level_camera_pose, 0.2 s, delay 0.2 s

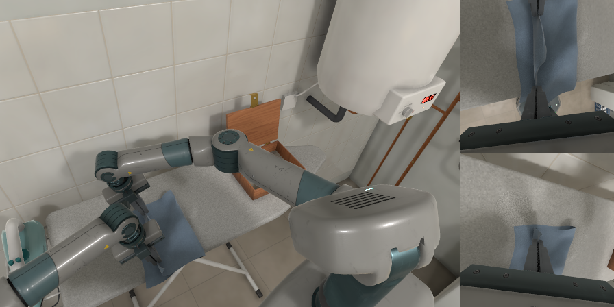R -223 907 630, 23 96 13, 82 -27 50, 2. L -153 905 454, 23 96 13, 83 -26 49, 3. Base. Camera 1827, 6 70 71, 100 -8 0
R444727408523596513582473550002 L462726364523596513583474549003 B500500500

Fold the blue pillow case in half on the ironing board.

R438732404522597513583474550026 L455731360523596514583473549026
